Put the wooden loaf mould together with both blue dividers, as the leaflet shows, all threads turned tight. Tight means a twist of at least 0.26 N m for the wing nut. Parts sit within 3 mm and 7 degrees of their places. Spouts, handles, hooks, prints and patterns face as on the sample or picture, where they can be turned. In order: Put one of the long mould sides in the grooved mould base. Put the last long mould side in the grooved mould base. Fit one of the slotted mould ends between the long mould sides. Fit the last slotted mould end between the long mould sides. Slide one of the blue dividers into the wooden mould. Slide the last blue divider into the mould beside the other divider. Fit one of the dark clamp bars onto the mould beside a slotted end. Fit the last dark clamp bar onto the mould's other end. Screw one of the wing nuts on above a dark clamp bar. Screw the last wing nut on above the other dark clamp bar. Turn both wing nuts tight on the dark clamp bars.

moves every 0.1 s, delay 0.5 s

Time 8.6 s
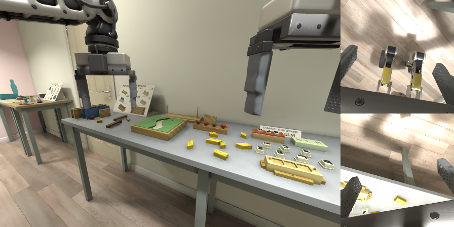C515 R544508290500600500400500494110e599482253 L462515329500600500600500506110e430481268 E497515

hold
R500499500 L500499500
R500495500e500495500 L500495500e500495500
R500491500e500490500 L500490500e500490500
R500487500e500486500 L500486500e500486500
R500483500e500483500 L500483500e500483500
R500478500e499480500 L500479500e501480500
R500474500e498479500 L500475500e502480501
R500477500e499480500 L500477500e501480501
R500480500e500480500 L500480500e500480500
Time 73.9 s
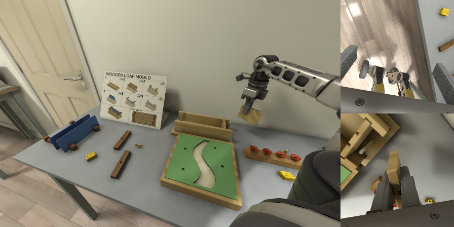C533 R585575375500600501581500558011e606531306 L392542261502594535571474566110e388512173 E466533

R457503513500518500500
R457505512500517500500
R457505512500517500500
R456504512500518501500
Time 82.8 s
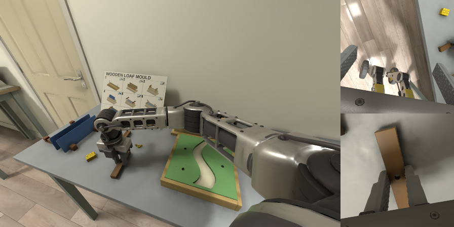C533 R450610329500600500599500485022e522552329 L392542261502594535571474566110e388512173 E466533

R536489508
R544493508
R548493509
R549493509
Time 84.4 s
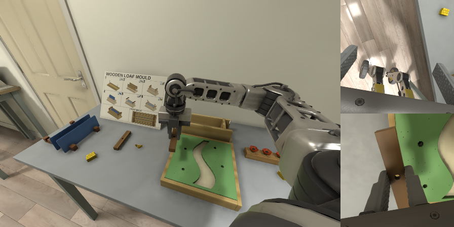C533 R510586341500600500599500485022e580539327 L392543261502594535571474566110e388512173 E466533

hold
B500500495
B500500486
B500500475
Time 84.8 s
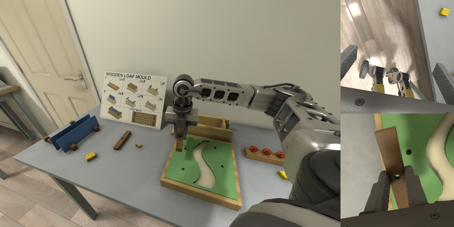C533 R512587342500600500599500485022e582539326 L392543261502594535571474566110e388512173 E466533

R501500500 B500500466
L500500501 B500500457
B500500449
R501500500 L501500501 B500500441
B500500435
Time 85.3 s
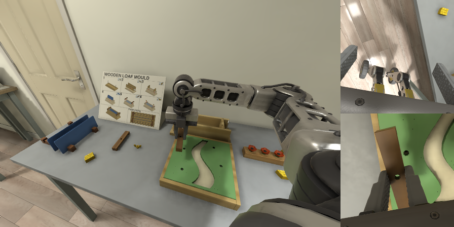C533 R512587342500600500599500485022e582539326 L392543261502594535571474566110e388512173 E466533

B500500430
R500500500500501500500 B500500426
L500500500 B500500423
B500500422
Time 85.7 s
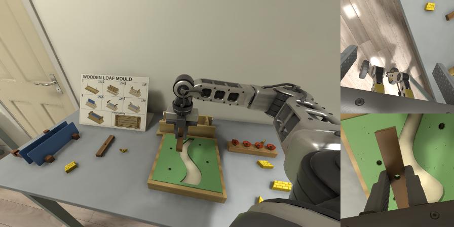C533 R512587342500600500599500485022e582539326 L392543261502594535571474566110e388511173 E466533

B500500422
B500500423
B500500426
B500500430
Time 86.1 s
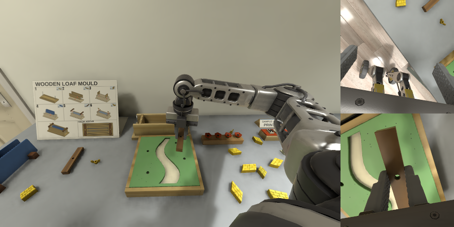C533 R512587342500600500599500484022e585539324 L392543261502594535571474566110e386511177 E466533

B500500435
B500500441
B500500448
B500500456
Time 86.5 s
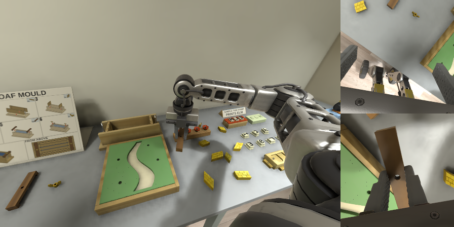C533 R512587342500600500599500484022e585539324 L392543261502594535571474566110e387511176 E466533

L500500499 B500500466
R499500500 B500500476
L499500499 B500500485
R499500500500499500500 L499500499 B502500494
